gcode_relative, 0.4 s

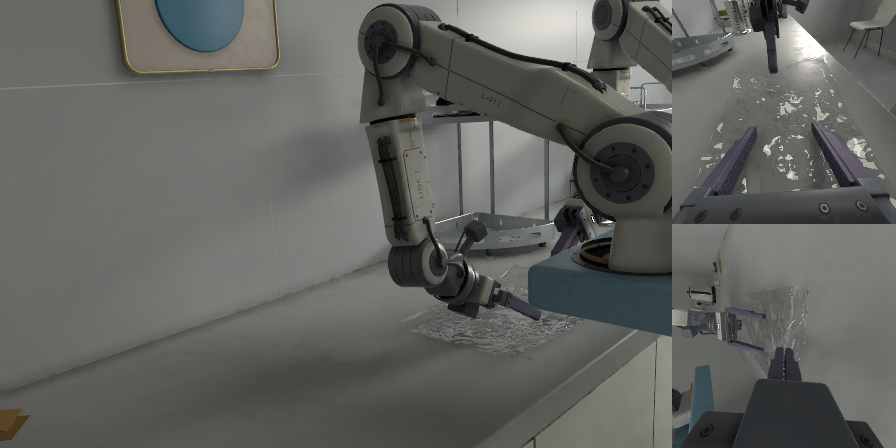R 555 -149 43, 4 82 -57, -3 -57 -82, 2. L 549 0 16, -5 -86 -50, -100 6 0, 80. Camera 8 885 379, 71 -67 -20, -70 -71 -7

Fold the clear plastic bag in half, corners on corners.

T1 G91 G1 X1.3 Y6.2 Z13.5 A-4.1 B-0.1 C-0.5 S0.0
T2 G91 G1 X1.0 Y5.2 Z-1.0
